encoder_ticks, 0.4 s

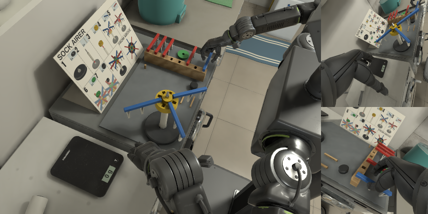R joints 95 105 -121 132 59 -33 41, 361 -339 107, -1 26 -97, 100 3 0, 26, tips 12 20 104, 20 59 105, 6 59 106, -8 34 56, -18 33 50. L joints 100 96 -68 134 108 -81 7, 337 304 344, -6 5 -100, -82 57 8, 81, tips 13 10 103, 18 -89 104, 3 -90 105, -11 -90 102, -24 -88 86. Torso joints 786. Base. Camera 264 512 939, 18 -52 -83, -91 -42 7
3128,3247,669,3551,2719,1671,2517,26,12,20,104,20,59,105,6,59,106,-8,34,56,-18,33,50,3184,3144,1271,3575,3278,1128,2123,81,13,10,103,18,-89,104,3,-90,105,-11,-90,102,-24,-88,86,786,0,0,2048

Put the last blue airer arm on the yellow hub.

3106,3201,621,3535,2599,1716,2621,26,13,21,104,20,60,105,6,59,106,-8,34,55,-18,33,50,3184,3145,1271,3575,3277,1128,2123,81,13,10,103,18,-89,104,3,-90,105,-11,-90,102,-24,-88,86,786,0,0,2048
